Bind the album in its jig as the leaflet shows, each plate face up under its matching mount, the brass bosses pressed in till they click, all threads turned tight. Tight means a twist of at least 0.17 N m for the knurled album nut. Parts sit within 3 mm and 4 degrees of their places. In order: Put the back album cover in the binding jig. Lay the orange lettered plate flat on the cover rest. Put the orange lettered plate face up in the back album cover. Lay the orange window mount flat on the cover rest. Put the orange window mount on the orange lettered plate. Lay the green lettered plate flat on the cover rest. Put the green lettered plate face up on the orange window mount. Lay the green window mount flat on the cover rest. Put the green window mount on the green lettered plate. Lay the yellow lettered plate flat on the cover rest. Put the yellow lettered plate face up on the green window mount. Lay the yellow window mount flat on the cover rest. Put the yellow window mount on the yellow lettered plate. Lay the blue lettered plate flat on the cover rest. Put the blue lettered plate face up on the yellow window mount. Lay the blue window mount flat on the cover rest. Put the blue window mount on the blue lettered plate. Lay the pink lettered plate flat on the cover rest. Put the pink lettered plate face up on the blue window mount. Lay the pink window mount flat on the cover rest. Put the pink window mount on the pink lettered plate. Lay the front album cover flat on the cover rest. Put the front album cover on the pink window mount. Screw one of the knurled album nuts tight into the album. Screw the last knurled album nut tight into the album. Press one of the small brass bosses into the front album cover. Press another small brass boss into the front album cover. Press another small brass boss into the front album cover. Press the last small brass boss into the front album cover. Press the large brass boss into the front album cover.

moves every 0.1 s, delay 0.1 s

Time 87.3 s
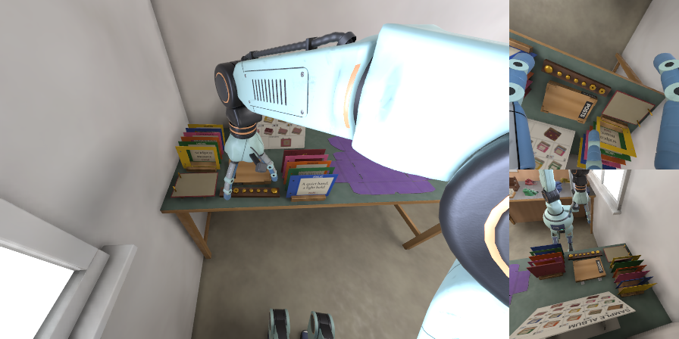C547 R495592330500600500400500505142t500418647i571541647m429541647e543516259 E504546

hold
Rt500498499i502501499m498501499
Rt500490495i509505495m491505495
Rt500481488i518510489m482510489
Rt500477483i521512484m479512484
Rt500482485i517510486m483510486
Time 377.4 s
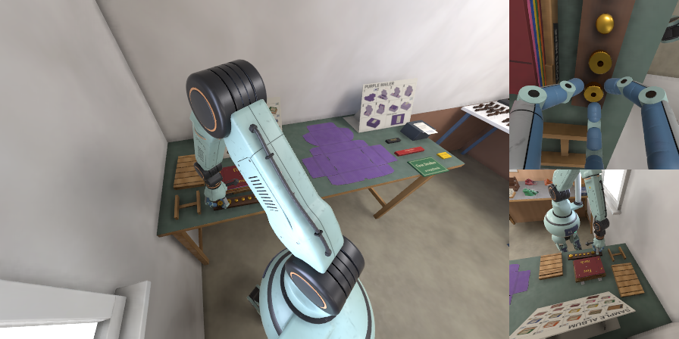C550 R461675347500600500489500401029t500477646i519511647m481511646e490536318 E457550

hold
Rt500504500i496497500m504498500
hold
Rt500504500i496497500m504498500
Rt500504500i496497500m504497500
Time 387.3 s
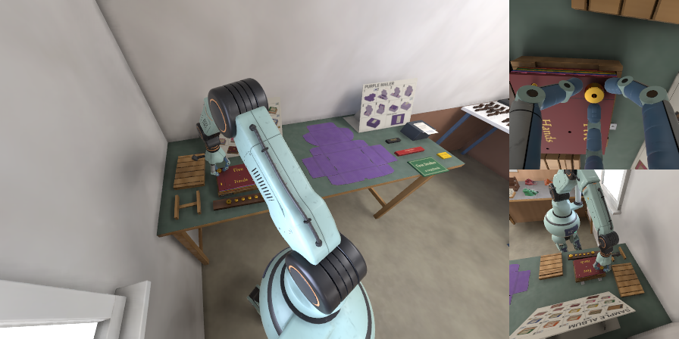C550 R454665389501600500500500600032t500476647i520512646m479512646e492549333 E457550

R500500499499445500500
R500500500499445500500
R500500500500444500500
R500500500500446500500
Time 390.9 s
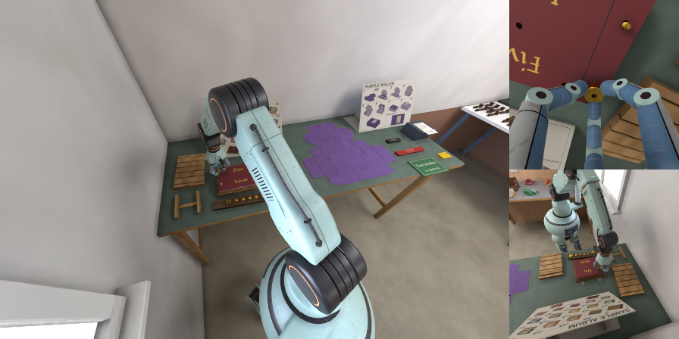C550 R454666389500600501400500508018t500483647i515509646m485509646e492548333 E457550

R500500499500555500500
R500500500500555500500
R500500500500555500500
R500500500500556500500
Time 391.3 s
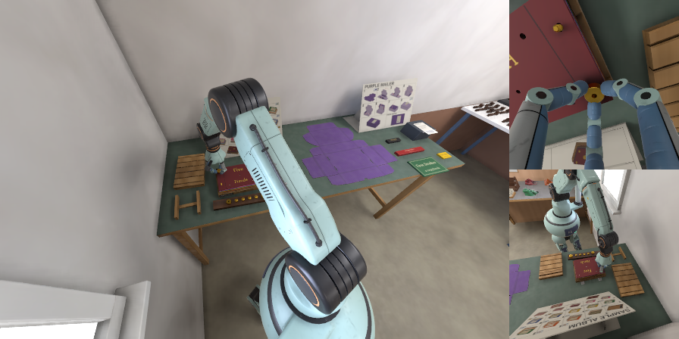C550 R454666388500600501432500573018t500483647i515509646m485509646e492549333 E457550

R500500500500555500500
R500500500500555500500
R500500500500556500500
R500500500501556500500
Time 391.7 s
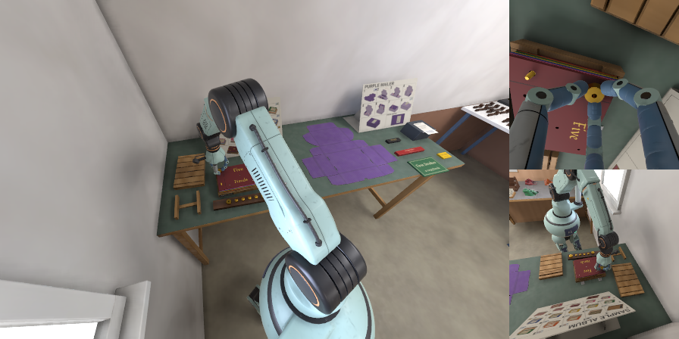C550 R454666388501600500520500598018t500483647i515509646m485509646e492549333 E457550

R500500500501554500500
R500500500500555500500
R500500500500556500500
R500500500500555500500
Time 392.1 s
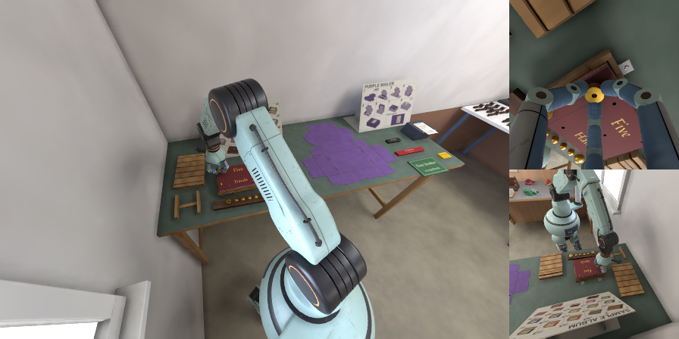C550 R454666388500600500587500550018t500483647i515509646m485509646e492549333 E457550

R500500500500554500500
R500500500500555499500
R500500500500556499500
R500500499501555500500
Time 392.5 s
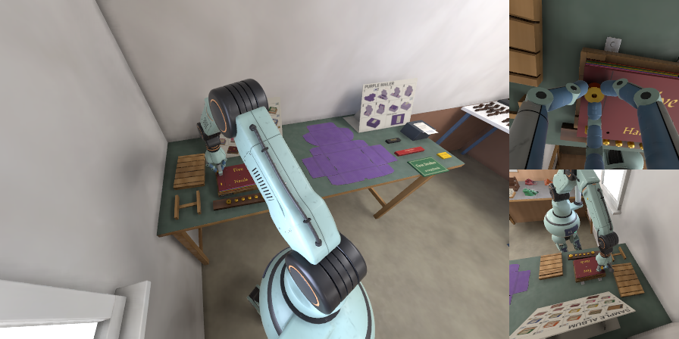C550 R454666389500600499598500480018t500483647i515509646m485509646e492549333 E457550

R500500499501551500500
R500500499500533500500
hold
hold
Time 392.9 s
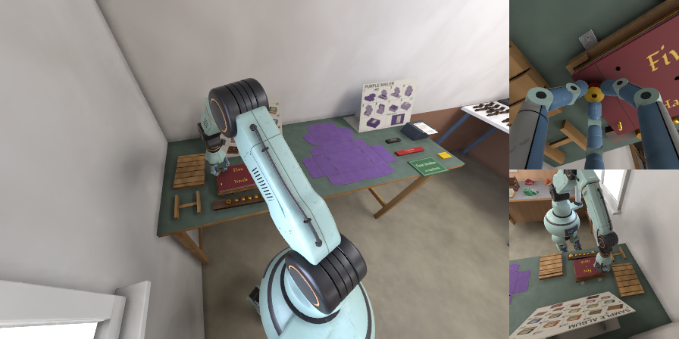C550 R454666388499600500569500428018t500483647i515509646m485509646e493549333 E457550

Rm515489491
Rt500511495i487492494m511492494
Rt500504498i495497498m504497498
Rt500499500i501501500m499501500
R500500500t500497500i502502500m497502500
R500500500500495500500t500496500i504502500m496503500
R500500500500476500500t500494499i505503499m494503500
R500500500500456500500t500496500i503502500m497501501
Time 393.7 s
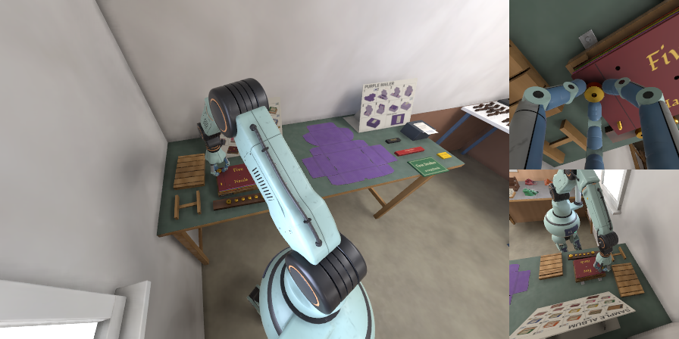C550 R454666388500600500571500430025t500479647i518510647m483511646e493549333 E457550

R500500500500446500500t500498500
R500500500500444500500m499500500
R500500500500444500500
R500500500500445500500
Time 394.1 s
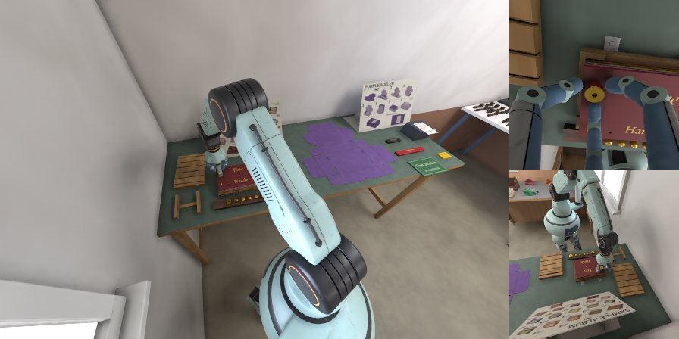C550 R454666388500600500600500498032t500476647i521512647m480512647e492549333 E457550

R500499500499445500500
R500499500499445500500
R501500501500445500500
R500500501500446500500
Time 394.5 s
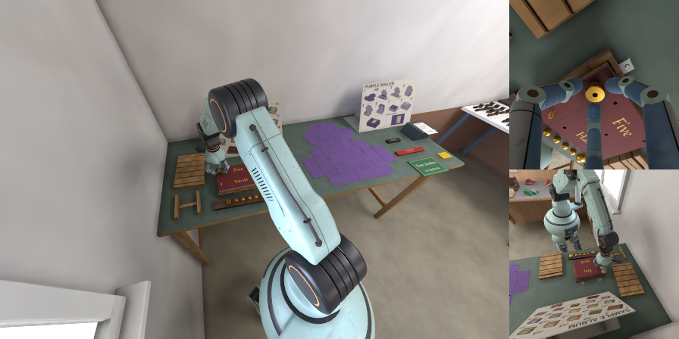C550 R454665388501600500568500574033t500476647i521513647m479512646e492549333 E457550

R500500500500446500500
R500500500500444501500
R500500500499445500500
R500500500499445500500
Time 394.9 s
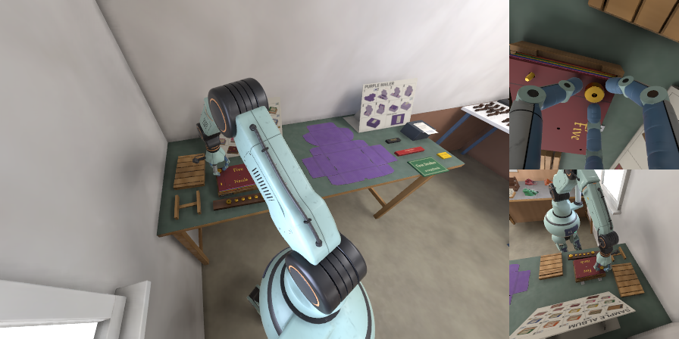C550 R455665389500600501480499598033t500476647i521513647m479512646e492549333 E457550

R500500500500446500500
R500500500500445500500
R500500499500444500500
R500500500500444500500
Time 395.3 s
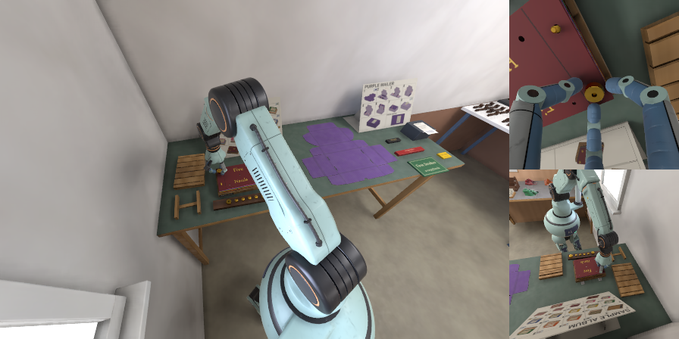C550 R454665388500600501413500550033t500476647i521513647m479512646e492548333 E457550

R500500500500445500500
R500500500500444500500
R500500500500445500500
R500500500500446500500
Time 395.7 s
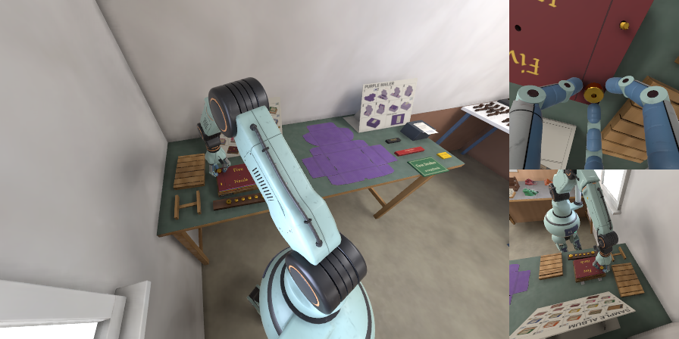C550 R454665388500600501405500468033t500476647i521513647m479512646e493548333 E457550

R500500500499445500500
R500500500500445500500
R500500500500445500500
R500500500500445500500
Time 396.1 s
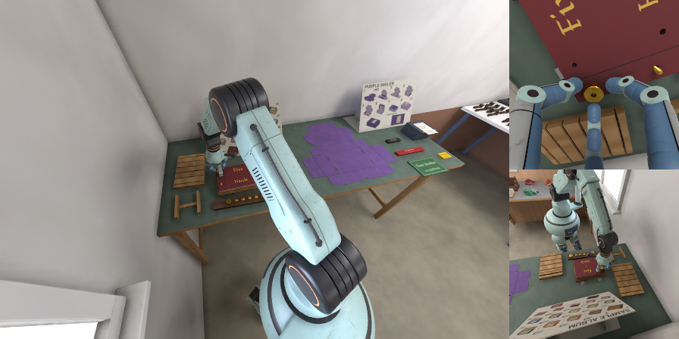C550 R455665388499600500460500408033t500476647i521513647m479512646e493548333 E457550

R500500500500444500500
R500500500500448500500
R500500500500469500500
R500500500500490500500
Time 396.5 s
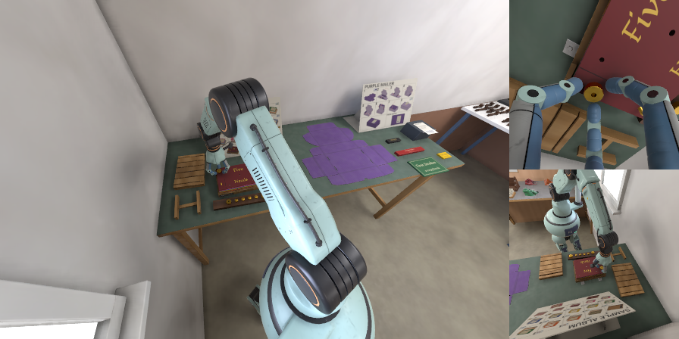C550 R454665388500600500531500405033t500476647i521513647m479512646e493549333 E457550

hold
hold
Rt500506500i496497500m503498501
R500500500500501500500
Rt500506500i496497500m504498500
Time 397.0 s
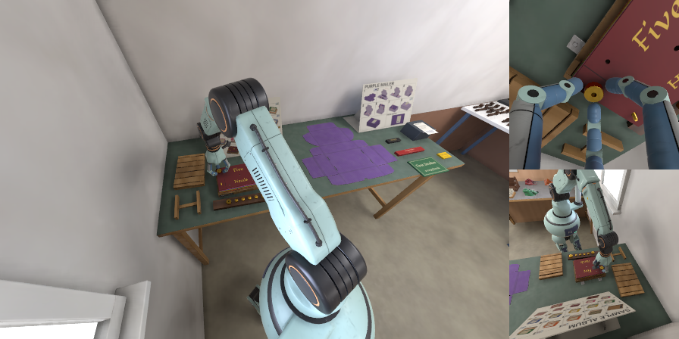C550 R454665388500600500540500408029t500478647i519511647m480512647e493549333 E457550

Rt500506500i495497500m505497500
R500500500500501500500t500500499i495497500m505497500
R500500499500505500500i499500500m505497500
R500501499500524500500t500506497i495497497m505497497
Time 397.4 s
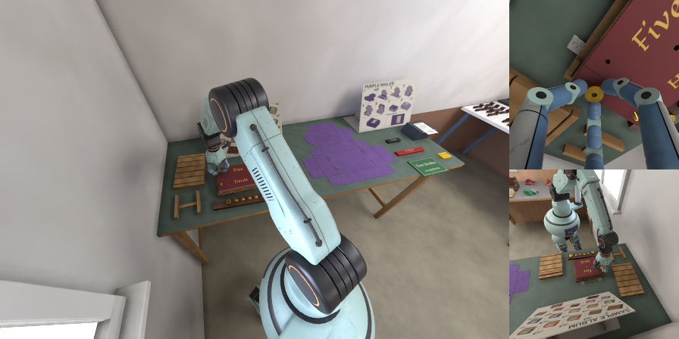C550 R454665388500600500538500407022t500481647i516509648m484509648e493548333 E457550

R500501500500544500500t500513495i488494493m510494493
R500500501500553500500t500517493i483490490m515491490
R501500500500555500500t500517493i482490489m516489490
R500500499500555500500
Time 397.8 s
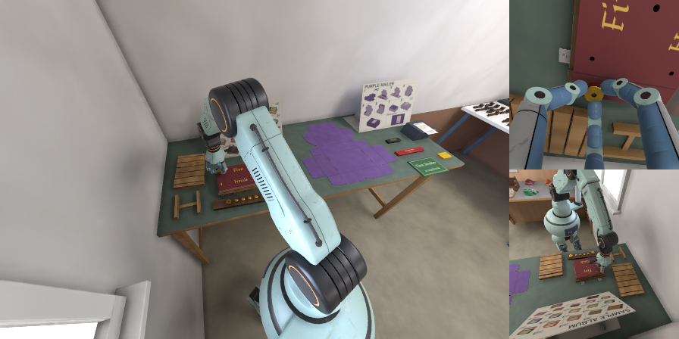C550 R454666388500600500483500401019t500483646i515509646m485510646e493549333 E457550

R500500499500555500500t500515493
R500500499500556500500i483489490
R500500500500555500500
R500500500500555500500
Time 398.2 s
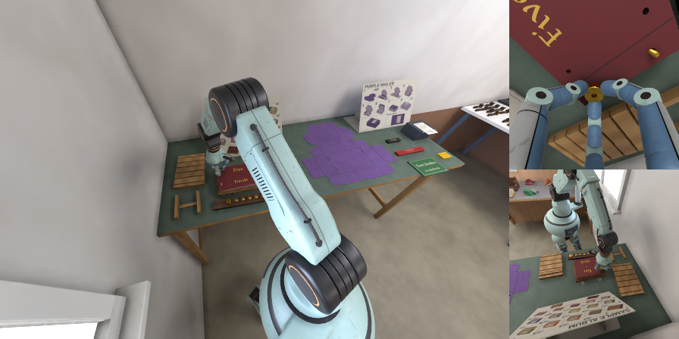C550 R454666388499600501415500447018t500483647i515509646m485509646e493548333 E457550

R500500500500556500500
R500500500500555500500
R500500500500555500500
R500500500500554500500
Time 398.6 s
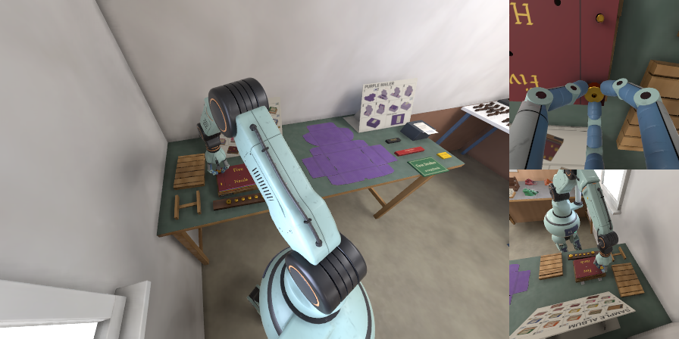C550 R454666388500600501404500529018t500483647i515509646m485509646e492548333 E457550

R500500500500556500500
R500500500500555500500
R500500500500555500500m515488490
R500500500500555500500
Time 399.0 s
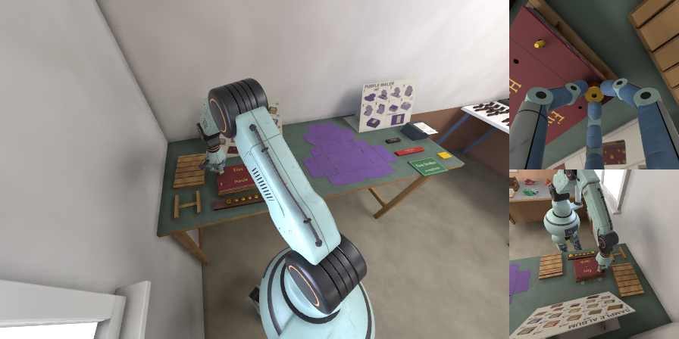C550 R454666388501600500458500591018t500483647i515509646m485509646e492549333 E457550

R500500500501555500500
R500500500501556500500
R500500500500556500500
R500500500500556500500
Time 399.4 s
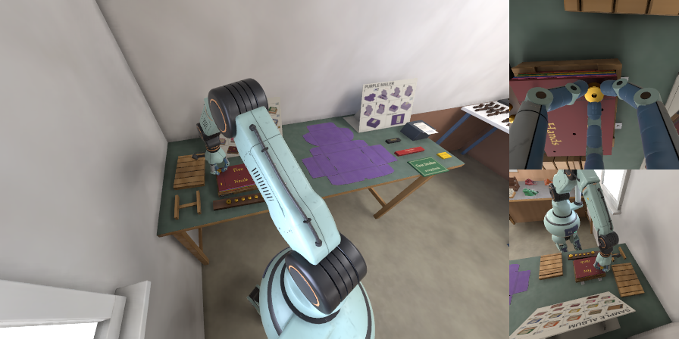C550 R454666389500600500549500587018t500483647i515509646m485509646e492549333 E457550

R500500500500555500500
R500500500500555500500
R500500500500555499500
R500500499501555499500
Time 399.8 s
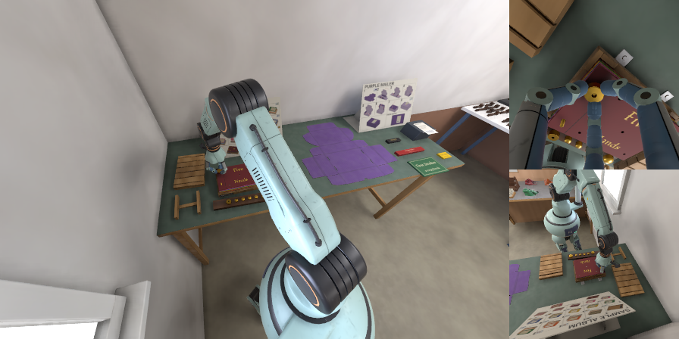C550 R454666389500600499598500522018t500483647i515509646m485509646e492549333 E457550

R500500499501555500500
R500500500500555500500
R500500500500551500500i483488490m514487491
R500500500500531499500
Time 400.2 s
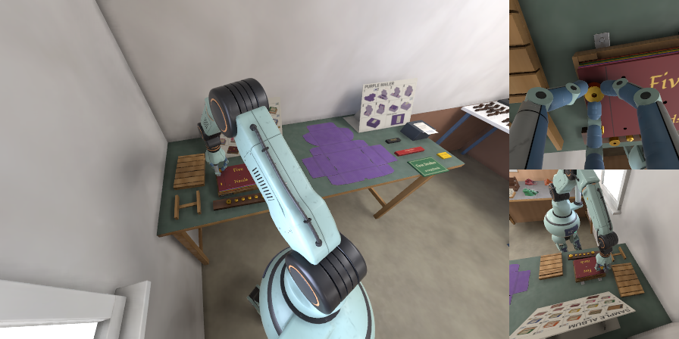C550 R454666389500600500586500450018t500483647i515509646m485509646e492549333 E457550

R500500499500510499500
R500500499500502500500t500513494i486490492m512489492
Rt500511495i489491493m510491494
Rt500508497i491493496m507493496
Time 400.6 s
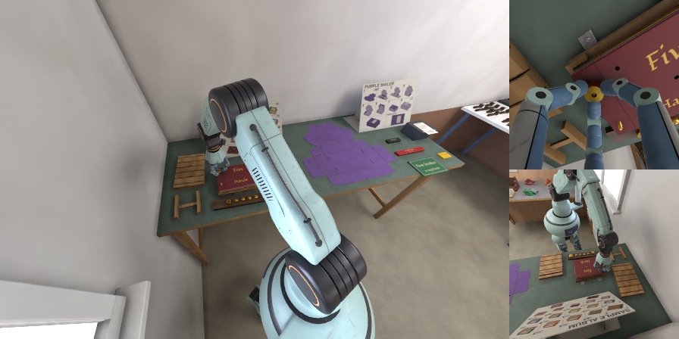C550 R454666388500600500569500428019t500483647i515508646m485508646e493549333 E457550

R500500500t500503499i497498499m503498499
Rt500499500i501501500m499501500
R500500500500499500500t500497500i502502500m497501500
R500501500500495500500t500496499i504502499m496502499
R500501500499476500500t500495500i505503500m495503500
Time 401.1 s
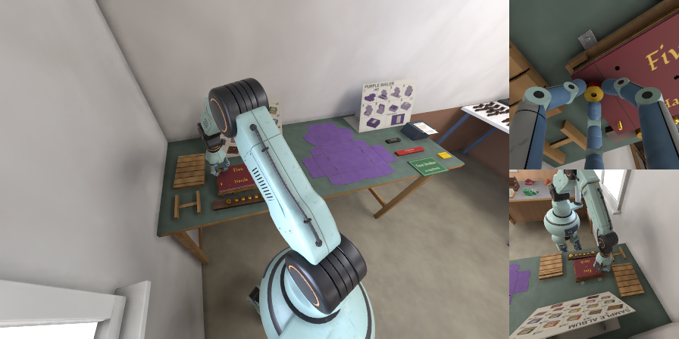C550 R454666388500600500570500429024t500480647i517510647m483510646e493549333 E457550

R500500500499456500500t500496500i503502500m497502501
R500499500500446500500t500498500m498501501
R500499500500444500500
R500500500500445500500
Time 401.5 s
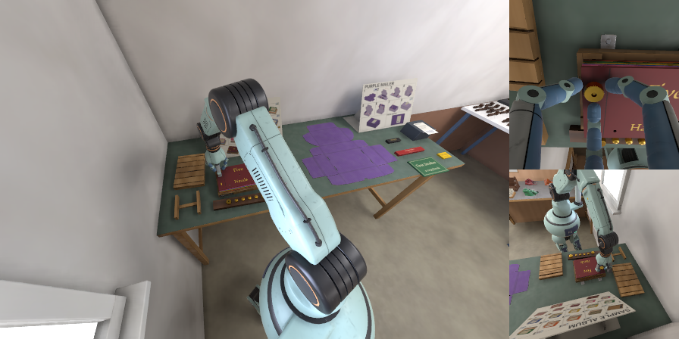C550 R455666388500600499599499487032t500476647i521512647m479512647e492549333 E457550

R500500501500445501500
R500500501500444501500
R500500500500444500500
R500500500500445500500
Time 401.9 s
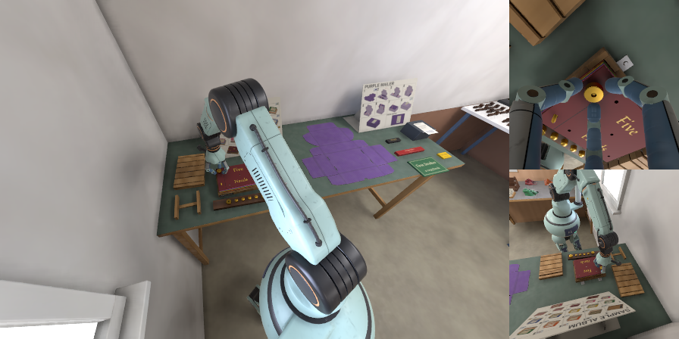C550 R454666389500600500568500573032t500476647i521512647m479512647e492549333 E457550

R500500500499444500500
R500500500499445500500
R500500500500445500500
R500500500500445500500
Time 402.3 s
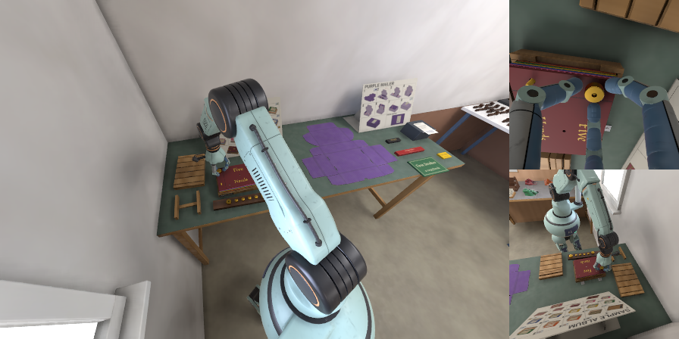C550 R454666389500600500490500600032t500476647i521512647m479512647e492549333 E457550

R500500500500445500500
R500500500500445500500
R500500500500445500500
R500500500499445500500
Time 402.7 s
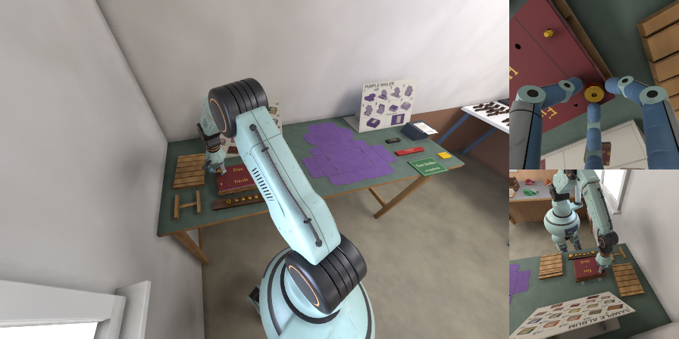C550 R454666389500600501426500567032t500476647i521512647m479512647e492549333 E457550

R500500500499445500500
R500500500500445500500
R500500500500444500500
R500500500500445500500
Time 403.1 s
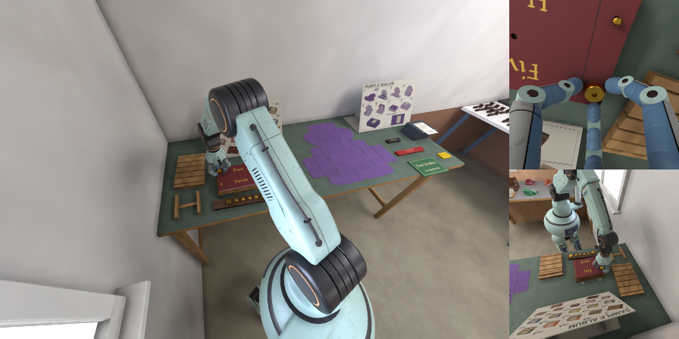C550 R454666389500600500401500489032t500476647i521512647m479512647e493549333 E457550

R500500500500445500500
R500500500500445500500
R500500500500445500500
R500500500500445500500
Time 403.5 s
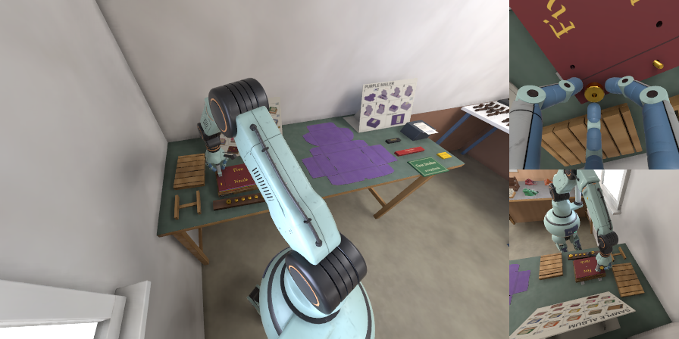C550 R454666389500600500451500413032t500476647i521512647m479512647e493549333 E457550

R500500500499444500500
R500500500499445500500
R500500500500449501500
R500500500500467501500
